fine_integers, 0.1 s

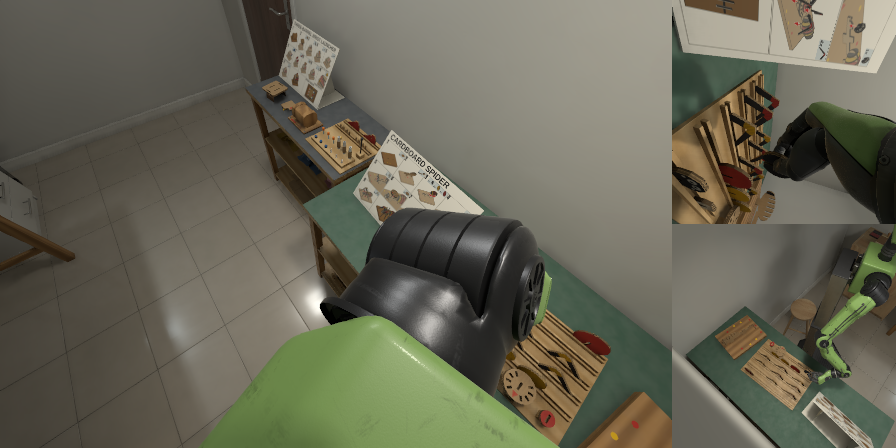R -38 -472 136, -89 13 -45, -16 -99 3, 2, tips 15 37 124, 23 54 125, 6 52 125, -10 43 56. Base. Head -52 58. Camera 92 -55 877, 33 -42 -85, -79 -62 0
-3760,-47173,13603,-26126,2339,16190,152,1540,3657,12416,2333,5429,12509,633,5189,12536,-1005,4270,5580,0,0,0,-9075,10114

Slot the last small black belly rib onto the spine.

-3765,-47170,13610,-26124,2338,16162,0,1624,4796,12089,2267,5027,12351,556,4429,12150,-1002,4232,5612,-2,0,-83,-9064,10115
